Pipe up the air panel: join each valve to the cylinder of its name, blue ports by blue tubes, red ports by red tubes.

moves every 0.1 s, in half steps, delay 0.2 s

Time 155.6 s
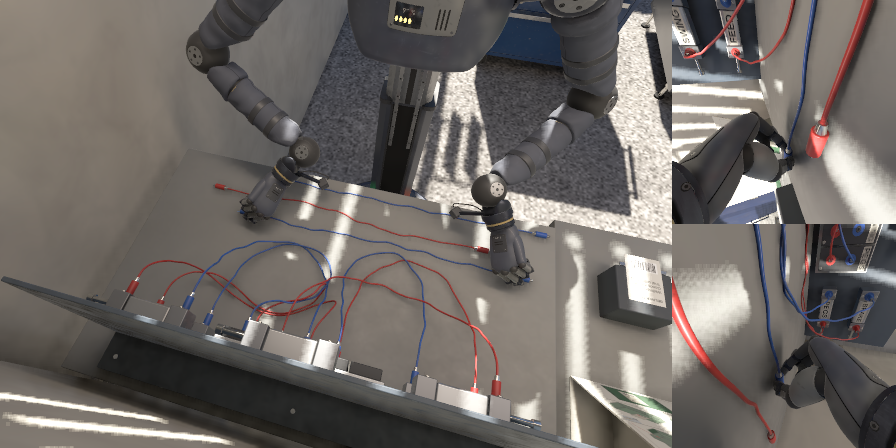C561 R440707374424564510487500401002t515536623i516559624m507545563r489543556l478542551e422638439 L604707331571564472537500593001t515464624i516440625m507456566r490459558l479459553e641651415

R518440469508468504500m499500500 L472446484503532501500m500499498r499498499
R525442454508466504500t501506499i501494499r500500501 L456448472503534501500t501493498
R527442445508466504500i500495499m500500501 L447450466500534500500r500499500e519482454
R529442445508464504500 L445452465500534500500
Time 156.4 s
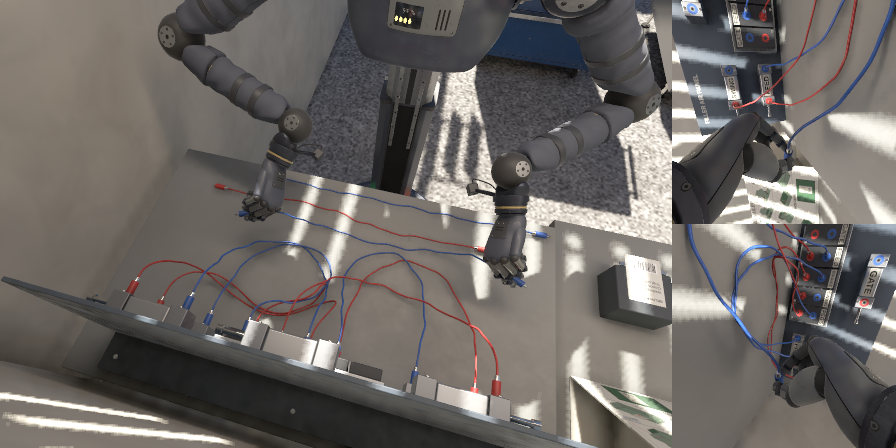C561 R449682356423561480533510406002t516535624i516559625m507545563r490543557l478542551e413627432 L587684320551565444575499566002t515465624i516440626m507455563r490457556l478458551e651642400

R529452445507464502500t501514495i502486495e490472468 L447450464503534501500t502486495i502513495
R529456445508466504500t501515495i502485494e491474463 L447452464502536499500t502484495i502515494
R529460445506466505500e493476464 L447450464501536502500t502483494i503516494
R529462445505466503500m500500499 L449452466501534502500r500499499
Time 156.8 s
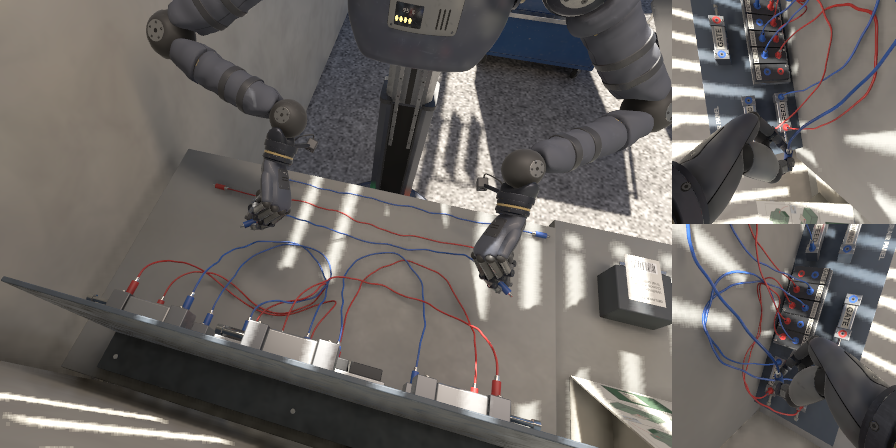C561 R455670344429560463556516419001t515535624i516559625m507545563r490543556l478542551e411621425 L575673313535566433589499545002t515464624i516441625m507455563r490457556l478458551e652637388

R527470445507466502500 L449458466501534502500
R527482445507464502500 L449466464501536502500
R526500444507464502500 L447476464503536501500
R526516444507464502500 L447482464503536501500
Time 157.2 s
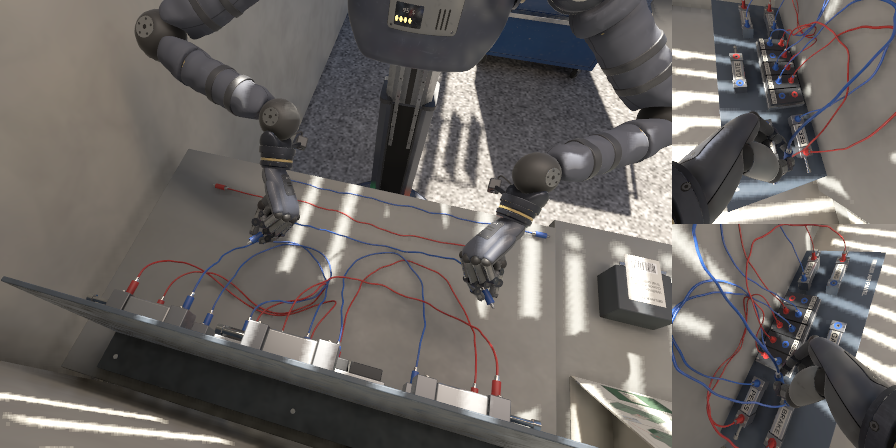C561 R461664333437561451572521434001t515535624i516558625m507545562r490543556l478542551e411618420 L564665306518566427597499523002t515464624i516441625m507455563r490457556l478458551e651633378

R527534445508466504500 L447486464501536502500
R528544443506466505500 L449490464501534502500
R525552440507466502500 L449496459503534501500
R520554437507468502500 L450500455503532501500
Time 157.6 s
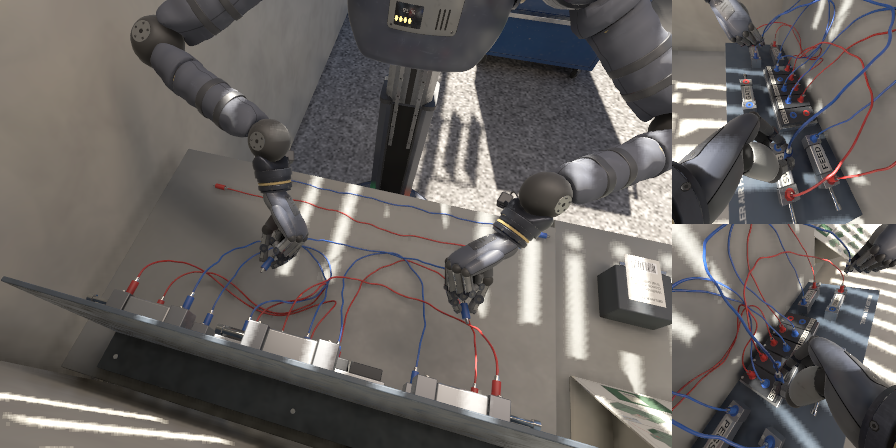C561 R467667320450562440586526456001t515535624i516558625m507545562r490543556l478542551e412616411 L552660298498567425600499497002t515464624i516441625m507455563r490457556l478458551e648627366

R509548434504476501500 L458508446501524502500
R501540437503486501500 L466518444500516500500
R494530447500494500500 L478522450500508500500
R494522462500496500500 L489518464
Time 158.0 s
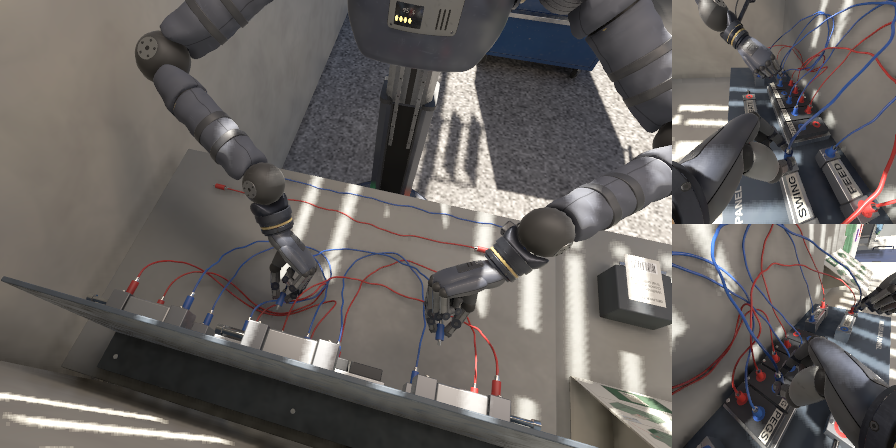C561 R472679304464564432593529478001t515535624i516558625m507545562r490543556l478542551e419616397 L540661286481567429597500474001t515464624i516441625m507455563r490457556l478458551e638620352

R496510480t502513496i502488496 L497512482t503486495i502514495
Rt501508498i501493498 Lt502491497i501508497
Rt501506498i501495498 Lt501492498i500507498
Rm500500501 L499498503t501492498
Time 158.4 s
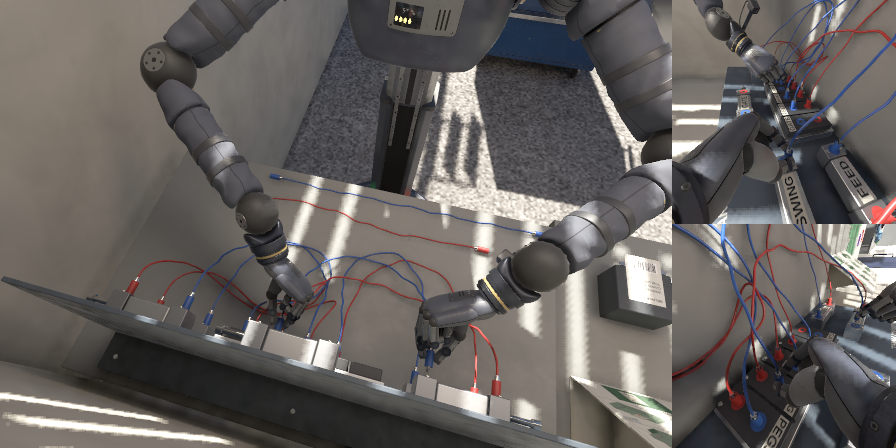C561 R471683297465564432594530481002t515535624i516558625m507545562r490543556l478542551e422616393 L538665279479567429596500472002t515464624i516441625m507455563r490457556l478458551e635621350

Ri501494498 Lr500500501
Lm500501501
hold
R500500500
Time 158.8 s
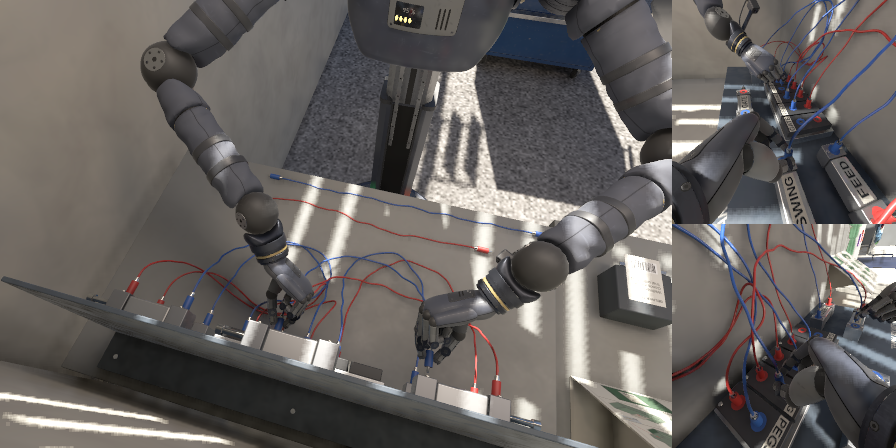C561 R471683297465564432594530481002t515535624i516559625m507545563r490543556l478542551e422616394 L537664279479567429596500472002t516464624i515440626m507455563r490457556l478458551e634621350

hold
Rt501508498i501492498r500500501 L500500500500502500500t501491497i501510497
R498500492502500499500t502512496i502488496 L499496496500508500500t501487495i502514495
R498500486506500498500i502487496r500500499 L496492493500512500500t501486495
R497500484t501512496r500500499 L494494489i503515495m500499499r500500499
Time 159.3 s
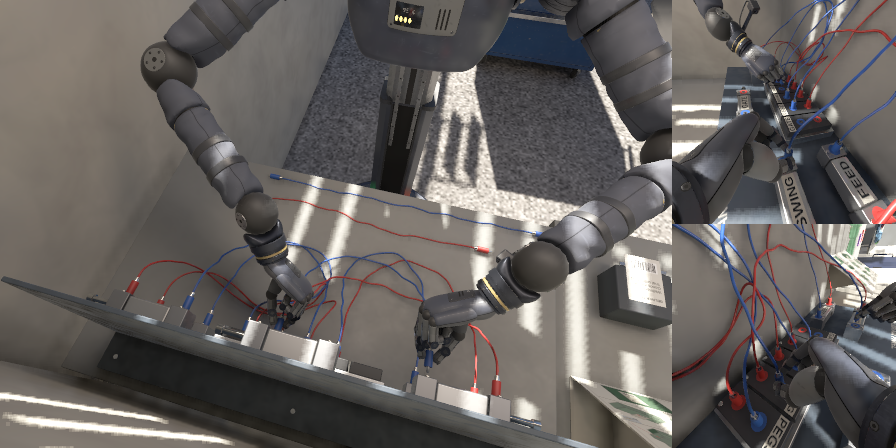C561 R471683297466564432594530481002t515535624i516559625m507545563r490543557l478542551e422616393 L537664279478567429595500470001t516464624i515440626m507456564r490457557l478458551e634620349

R496502489 L496500489
R497500490 L498500488498502501500
R497498490 L499498490
R495498491t501514496i502486495 L500500492500500500500
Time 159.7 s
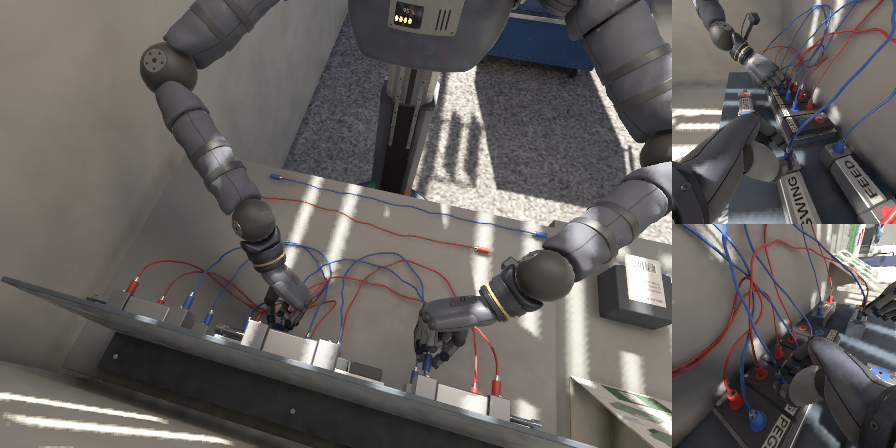C561 R470683294466566433594529481001t515536624i516559625m507545563r490543556l478542551e423615390 L536664277475567430594500466001t515464624i517441626m507455563r490457556l478458551e633620348

R494500489498500501500t501517494i503483493 L497502490500496500500i501514495
R494502489t502520493i504480492 L497502490500494500500t502483494i502517493
R494502487498502501500t502522491i504477490 L496502489500494500500t503480493i503520492
R493502485t501525489i503475488 L498502486500494500500t503477491i504523490
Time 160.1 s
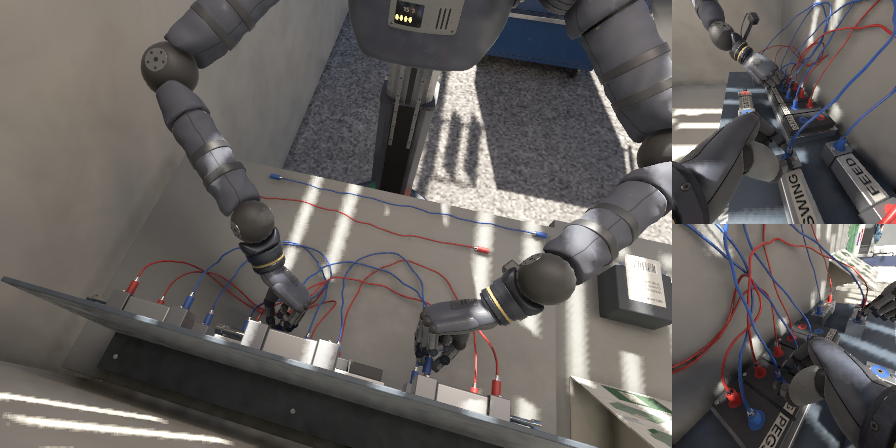C561 R470683294466566433594529481001t516536624i516559625m507545563r490543556l478542551e423614390 L536663276475567430594500466001t516464624i517441626m507455563r490457556l478458551e632620348

R493502483498502501500t502528487i502472486 L498502482500494500500t502474489i503525488
R492502480 L498502480t502472487i504528486
R489502478t502527488 L499504477t502471487i505529486
Rm500500499
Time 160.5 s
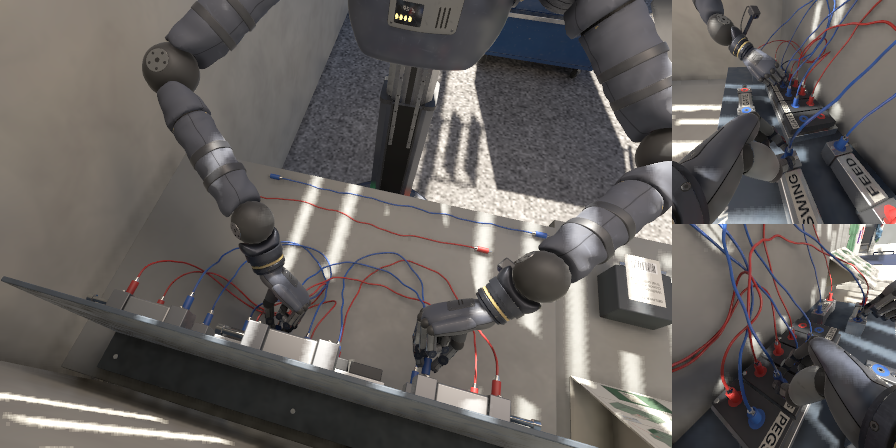C561 R470683293465565433594529480000t517537623i517559625m507545563r490543556l478542551e424615389 L536663276478567429595500470000t517463624i517441625m507455563r490457556l478458551e631620347

R490502480
hold
hold
hold
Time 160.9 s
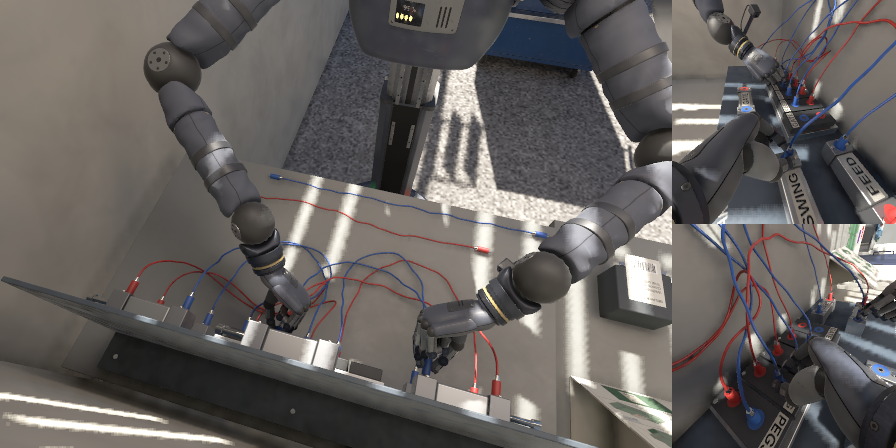C561 R470683293465565433594529480000t517537624i516559625m507545562r490543556l478542551e424615389 L536663275478567429595500470000t517463624i517441625m507455563r490457556l478458551e631620347

R495502491t500514495i503485495 L500502492t501485494i502516494
R499500503500500500500t499500500i500499500 L501500502500500500500t500501500i500501500
R499500503t500499500i499501500 L501500502t500502500i500499500
Rt500498500i499502500 Lt501502500i500497500
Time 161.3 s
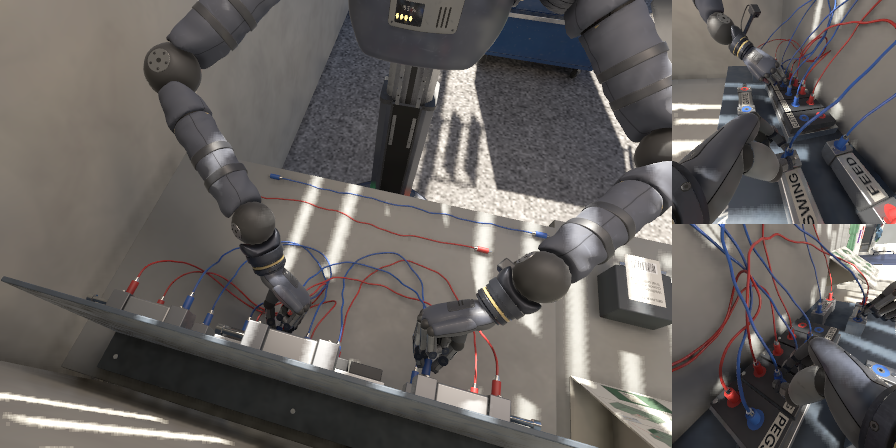C561 R470683293465565433594529480000t518537624i516559625m507545562r490543556l478542551e424615389 L536663276478567429595500470001t517463624i517441625m507455563r490457556l478458551e631620347

Rt500497500i499503500 Lt500503500i500496500
R501500502t500497500 L501500504t499505500i499496500m500501503r500501502l500501501
R502504508498502501500 L500504508498496501500m500501506r500500504l501503503
R505508515494504502500t499497500m500501503r500500503l501498502 L501508516496494501500i499499500r500501505l501502505e511500507
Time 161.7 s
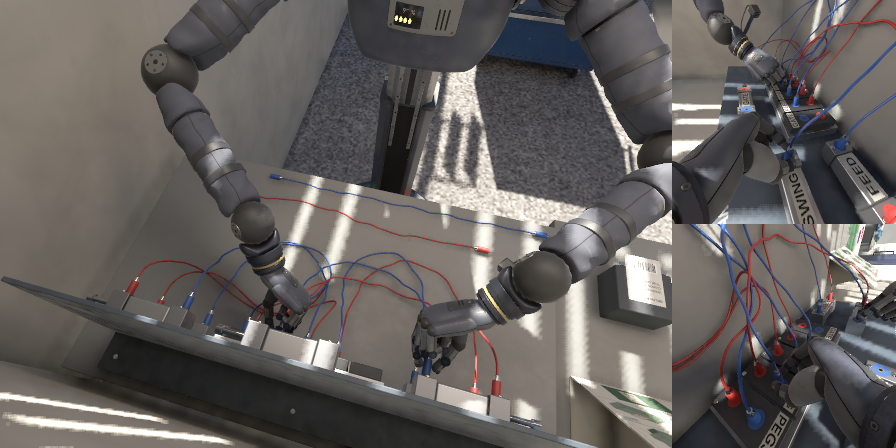C561 R470683293465565433594529480005t517534624i515562626m507545562r490543556l478542551e423615390 L536663276478567429595500470006t517467624i517438626m507455563r490457556l478458551e632620348

R505508522492504502500i500501500m500499504r500499504l501498506 L503508522496494501500t499501500i499500500m499500506r500501503
R507506521492504502500t498498501m500499508r500496505l500500504 L503506522496494501500m499499504r500503504
R504504513i500501500m499499504r500498505l500500503 L500504515m500500502r500502503l500500502
Rt499499500r500501504l500500502 L499502504498498501500m500500502r500501503
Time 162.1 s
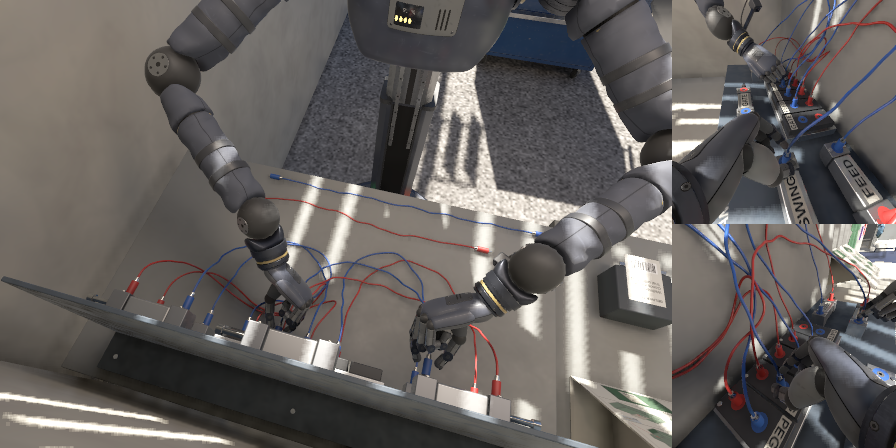C561 R471684296463563431593529477009t517530624i515564626m507545565r490542559l479540553e423618393 L537664278480565427596500473011t516471624i516435626m507456569r490458561l479461556e634620349

Rm500500502r500501503 L500500500r500500502l500500502
Rm500500502r500500502l500500502 Lm500500502r500500502
Rm500500502 Ll500500502
Rm500500502r500499501
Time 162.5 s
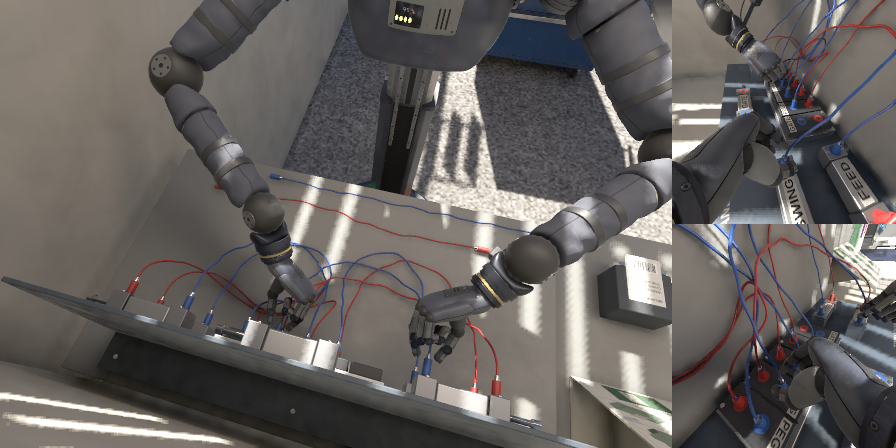C561 R471685297462561431592530476010t515529624i515565626m506543570r490541564l478540557e423620395 L537665280481564426597500475011t515471624i515435626m506456573r490460565l479461558e635622351

Rm500500502l501500501 Lm500501501
Rm500500502r500500501
R500500500t500504500i501495500m500500502l501499501 Lt499496500i500506500
Ri501494500m500500502 L501498497
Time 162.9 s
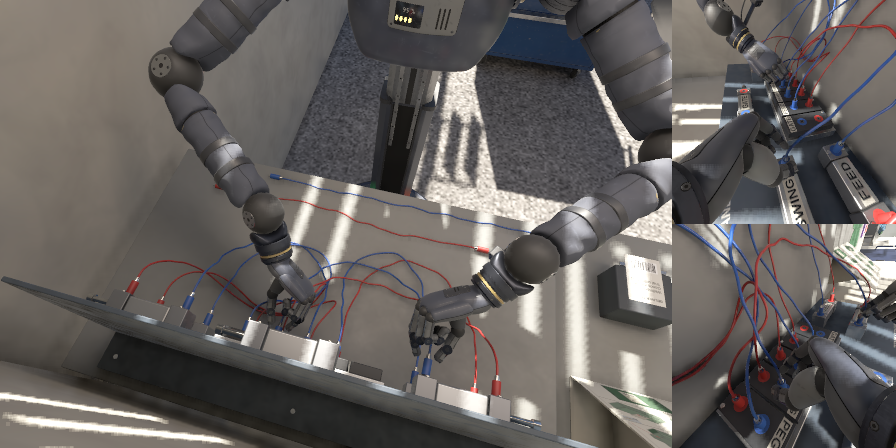C561 R471685297462561431592530476011t515529624i515565626m506543572r490540566l479540559e423620395 L537665280481564426597500475011t515471624i515435626m506456574r490460566l478461560e635622351

R500498500499500498500t500504500i501494500 L501496497t500496500i501507500
Rt499504500i500494500 L502496499t500496500i501507500
Rt499504500i500494500 Lt500496500i501507500
Rt500504500i501494500 Lt500496500i501507499
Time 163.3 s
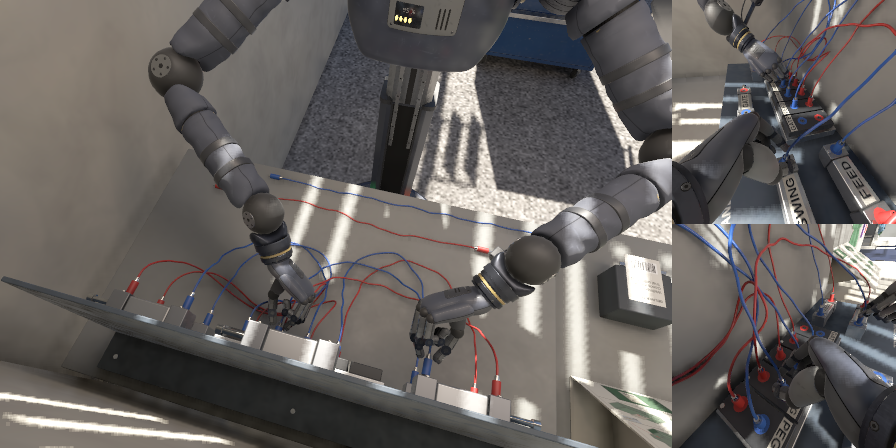C561 R471684297463562431593529476003t515533624i516559626m506543574r490540566l479539560e423620395 L537664280481564426597500475003t515467624i516442626m506457574r490460566l478461560e635622351

Rt500504500i500496499 Lt500498500i500501499
Rt501503499i501495498 Lt501496499i501507498m500500499l501500499
R500500500500498500500t501507497i501491496m500500498r500500498l500501498 L501500497t501492497i501510496m500500497r500500497l501500497
R498502494502496499500t501512496i502488496m500500497r500500497l500500497 L500502492502504499500
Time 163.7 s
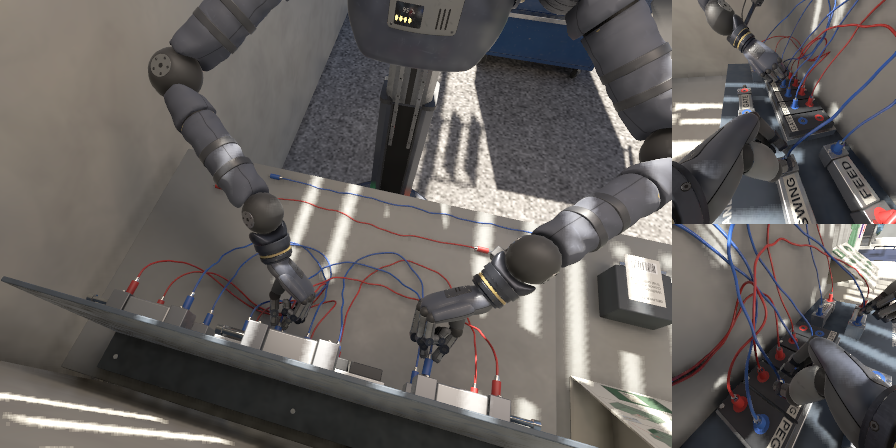C561 R471684297463562431593529476000t515535625i516555627m506543574r490540566l479539560e423620395 L537664280481564426597500475000t515465625i516445626m506457574r490460566l478461560e635622351

R494500487502494499500t501514497m500500497r500500497l501500497e498476482 L498500486502506499500t501492497i502511496m500500497r500500497l501500497
R493498485502494499500m500500497r500500497l501500497 L497500484500506500500t501491498i502511497m500500497r500500497l501500497
R491494484500494500500m500500497r500500497 L497500482498506501500m500500497r500500497
R492494482500494500500 L497500482m500500497r500500497l500500498
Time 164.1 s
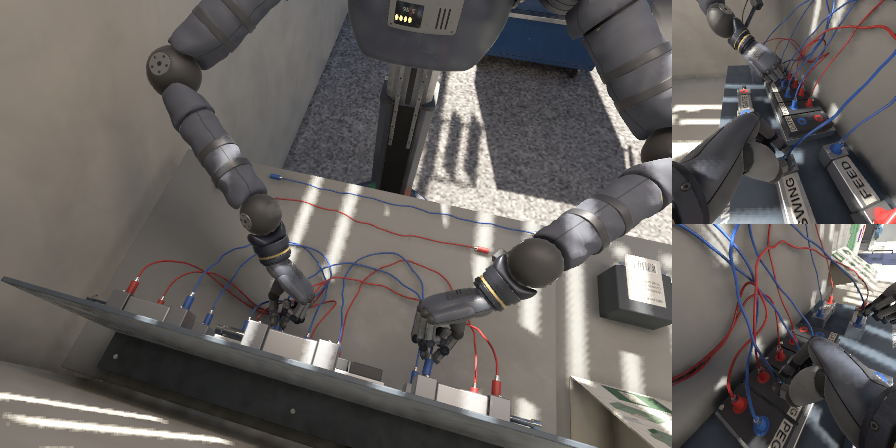C561 R471685297465562430593529479000t516533625i517551625m506543572r490540564l479539557e423618394 L537664280479565427596500473000t515465624i516447626m506457571r490460563l479461557e634620350

R493496479t500516496i502489496m500500497r500500497l500500498 L496500480498502501500i501511496m500500497r500500497l500500498
R493498479500498500500 L496502480500502500500
Rm500500497r500501497l500500498 Lt499489497m500500497r499499498l500499498
hold
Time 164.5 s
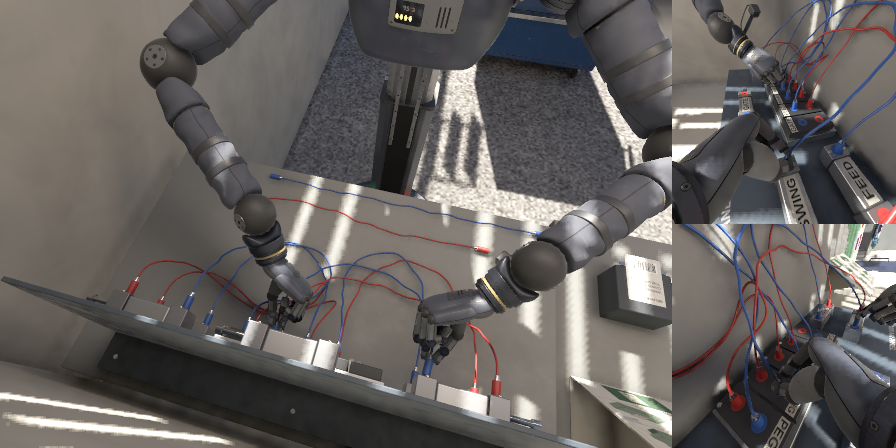C561 R471684297467563430594529482000t517533626i517551625m506543568r490540560l479540554e422615392 L537664279477565427595500470000t517466625i517448626m507457567r491460559l479461554e634620349

Rt498517495i501488496m500500497r500501498l500501498 L496500480498500501500
R494500481 Lm500499498r500499499l500499499
hold
Rm500501499r499501499l500501499 L496502480
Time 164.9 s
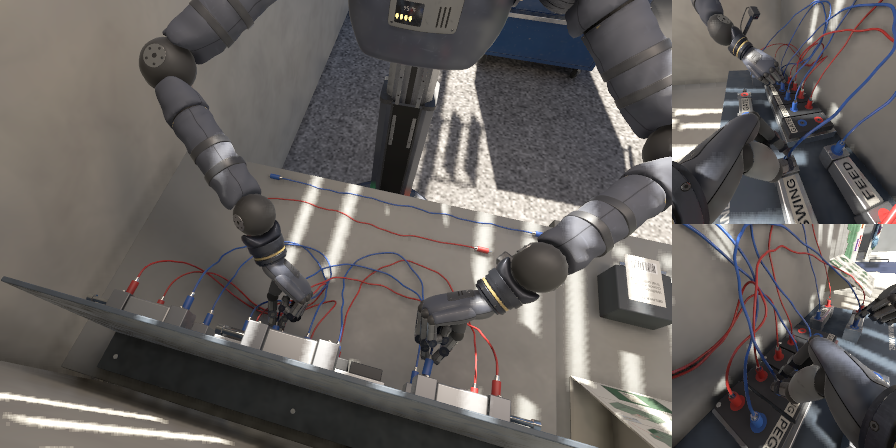C561 R471683297468563430594529483000t518533626i517550625m507543565r490541558l479540552e422614392 L537664279476565428595500469000t517466625i516448626m507457564r490460557l479460552e634619349

Lm500499500r500498499l500499500
hold
R497502478r500502499 L493500479
R500502475 L490500476498502501500
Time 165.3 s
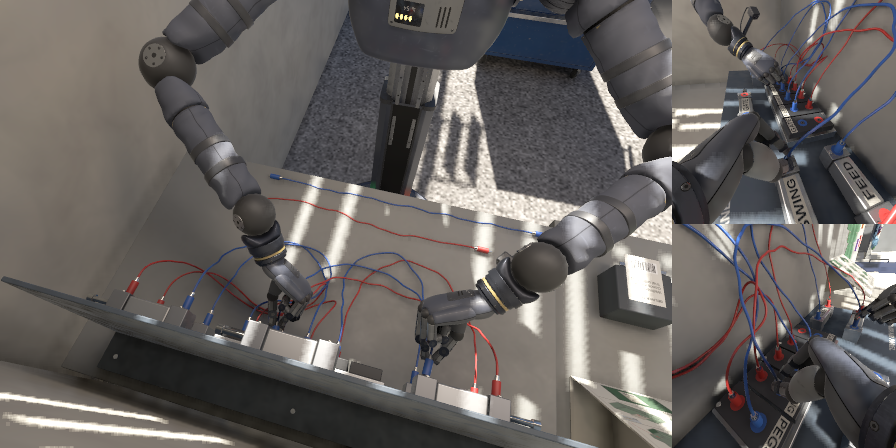C561 R471683297468563430594529483000t518534626i517551626m506544563r490542556l478541551e422614392 L537664279476565428595500469000t517466625i516448626m507455563r490458556l478458551e634619348

R497502471500496500500 L490500469498506501500
R492502469500494500500 L494500462498510501500e488490487
R489502466500494500500 L498502459500510500500e486492488
R487502464 L499500458498508501500e484500490
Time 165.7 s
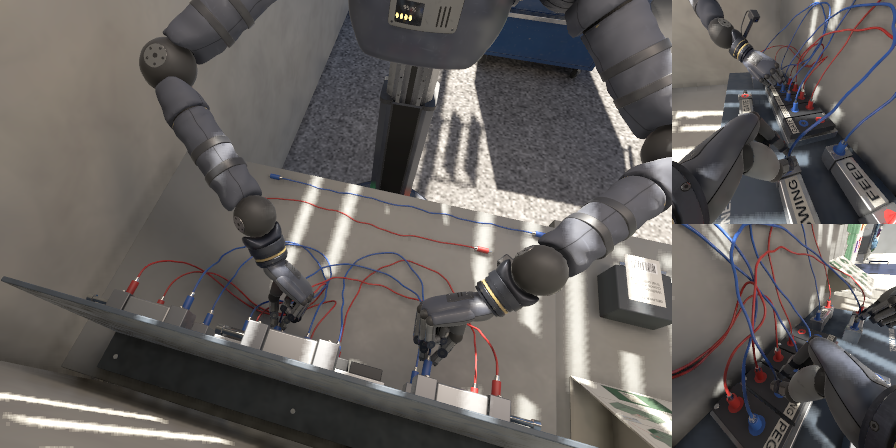C561 R471684296469564430595529485000t520534626i517552626m506544563r490543556l478541551e422613390 L536664278473565429593500464000t518465625i516448626m507455563r490457556l478458551e632619347

R489502464498498501500 L498502459e487504493
R489502464t496514496i502488496m500500501r500499501l500500501 Le490502495
L496502461499500503500
hold
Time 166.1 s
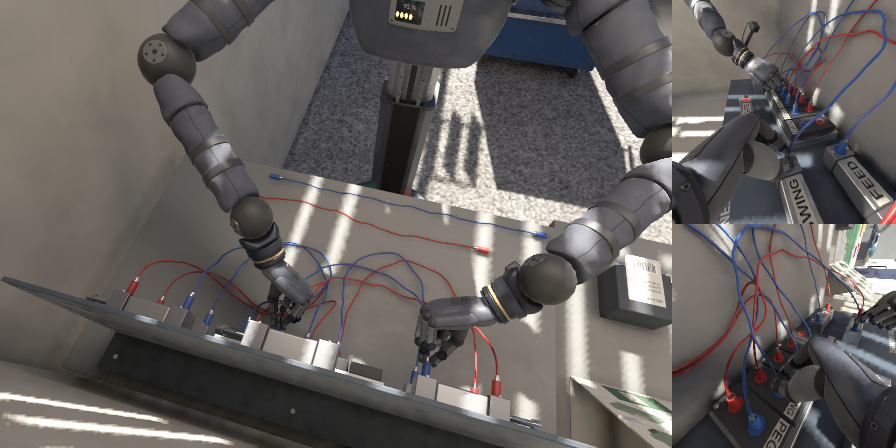C561 R471684296470565430595529487000t520535626i516552626m506544563r490543556l478541551e423612389 L536664278470565430592500460000t519464624i516446626m507455563r490457556l478458551e632619347

Rm500500502r500500502l501500501
hold
hold
R496502487498500501500t495512497i501491497m500500501l501499501
R501500504499500498500t495505498i500499499m500499504r500498503l501498502
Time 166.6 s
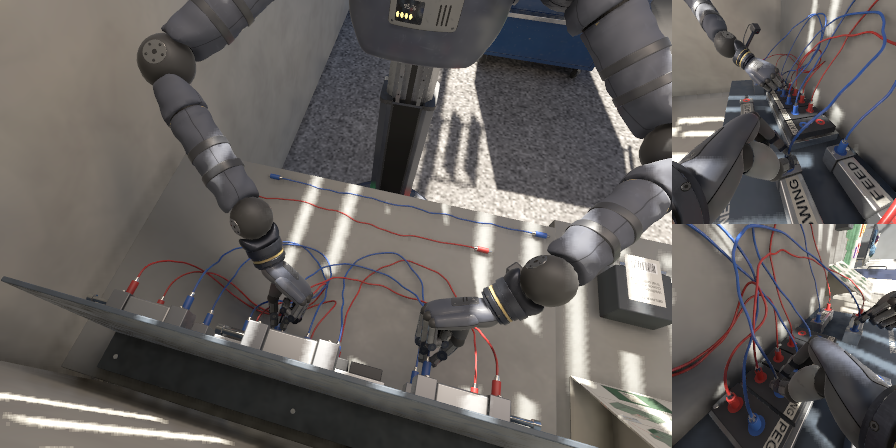C561 R471684296470565430595529487000t520535626i517552626m506544565r490542558l478541552e423611389 L536664278469566431591500459000t519463624i516446626m507455563r490457556l478458551e631619347

R501506504t496497498i499511500m500500506r500499503l501499506
R502508499t497494499i498513500m500500506r500497504l500499505 L496502461
R500506494t499493499i499513498m500500505r500498504
R497506490t499496500i499506499m500500502l500500502 L494502460
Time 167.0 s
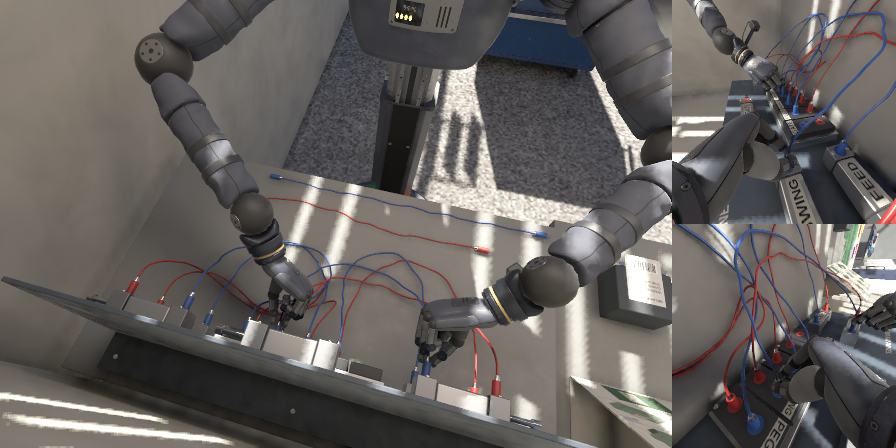C561 R472683298471565429595528487001t516534625i516557626m506544570r490541561l479540556e421612391 L536664278469566431591501459000t520463624i516446626m507455563r490457556l478458551e632619347

R497510490501506502500m500500501r500500502l500500502
R497512490499510503500
R499514490496512501500r500501501 L496502461
R496512489494512502500r500501501
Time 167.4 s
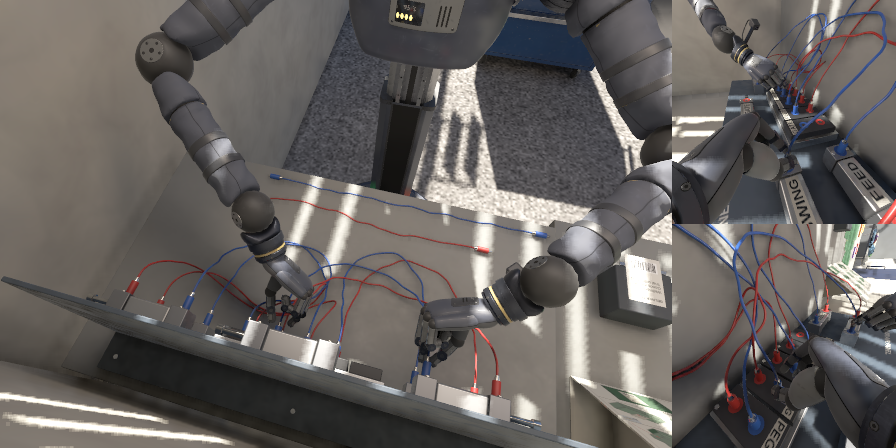C561 R472683298469564430595529485011t515529625i515565625m507544574r490539565l479539559e421613392 L536664278469566431591501459000t520463624i516446626m507455563r490457556l478458551e632619347

R496510489496508501500
R496508489500504500500
hold
R497508490
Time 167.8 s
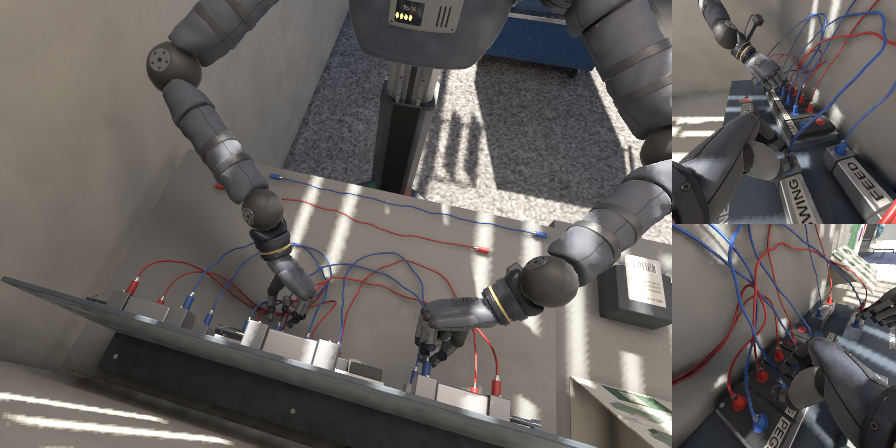C561 R471683298463561430593529476011t515529625i515565625m507544574r490540566l479539560e422619394 L536664278469566431591501459000t520463624i516446626m507455563r490457556l478458551e632619347

hold
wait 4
R496510487
R495512483
R497512482
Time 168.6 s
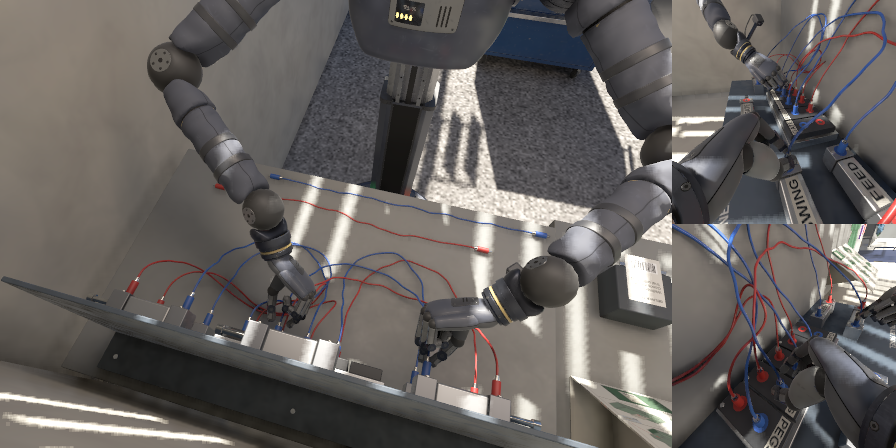C561 R471684298463561430593529476011t515529625i515565625m507544574r490540566l479539560e422619394 L536664278469566431591501459000t520463624i516446626m507455563r490457556l478458551e632619347

R497512484
hold
hold
R497506490t500502500
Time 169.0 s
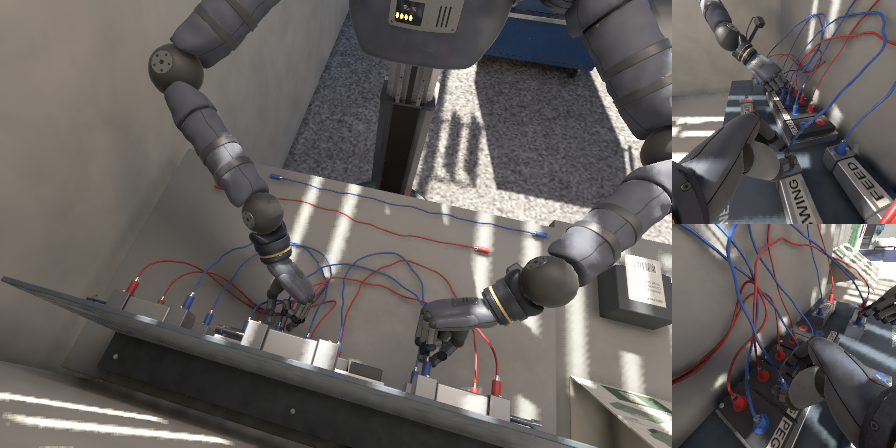C561 R471684297463561430593529476011t515529625i515565625m507544574r490540566l479539560e423619393 L536664278469566431591501459000t520463624i516446626m507455563r490457556l478458551e632619347

R498506492t500506500i500496501
R497506490503500501500
Rt500505500i500495500
Rt500505500i501493500
Rt500505500i501493500
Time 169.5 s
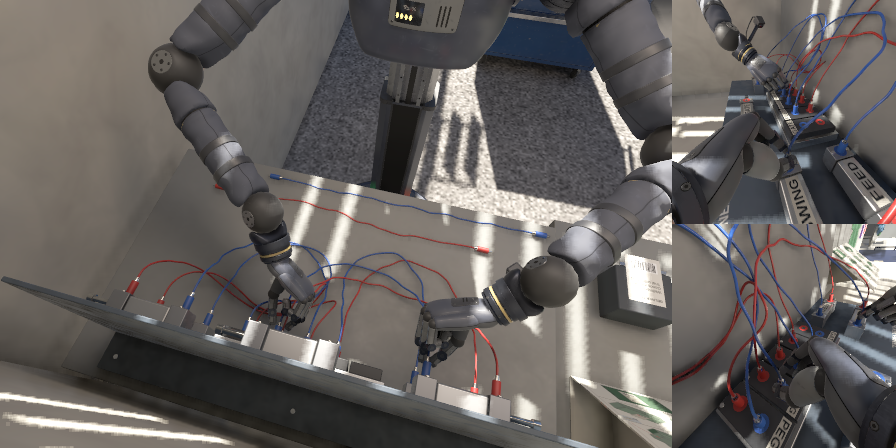C561 R471684297462561430592530476004t515534625i515562626m507544574r490540566l479539560e423619393 L536664278469566431591501459000t520463624i516446626m507455563r490457556l478458551e632619347

Rt500505500i501493500
R497508490502498499500t500502499i500496499
R495506485504496499500t500506497i501492497m500500499r500500499l500500498
R493506479504494499500t501509496i502491496m500500497r500500497
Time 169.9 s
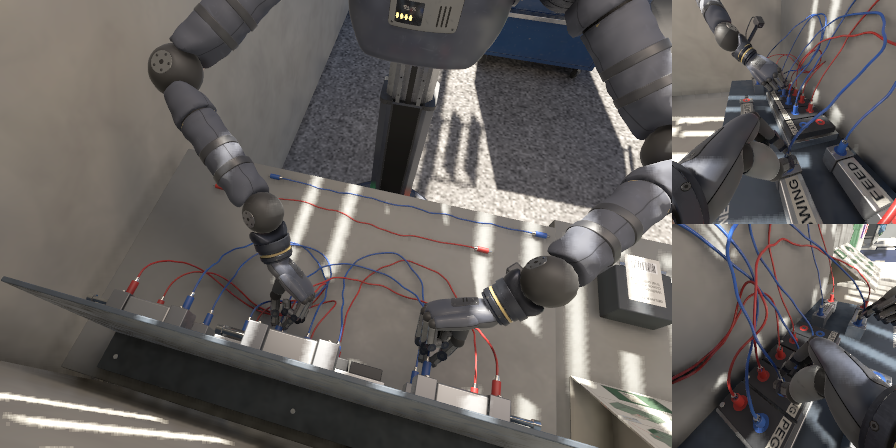C561 R471684297462561431592530476000t515537625i516557627m507544574r490540566l479539560e423619393 L536664278469566431591501459000t520463624i516446626m507455563r490457556l478458551e632619347

R493502477502494499500t501509497l501500497
R493500477502494499500i501491497m500500497r500500497
R493500477502496499500i501491497m500500497r500500497l501501497
R493502477502496499500m500500497r500500497
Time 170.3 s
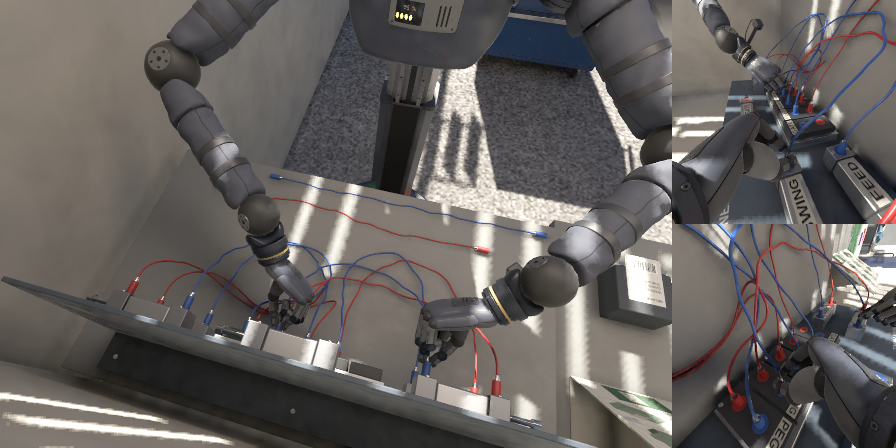C561 R471684297465562430593530480000t517537624i517556626m507544571r490540564l479539558e423616392 L536664278469566431591500459000t520463624i516446626m507455563r490457556l478458551e632619347

R493502477m500500497r500500497l500500498
Rm500500497r500500497l500500498
R491506478
Rm500500497r499501498l500501498
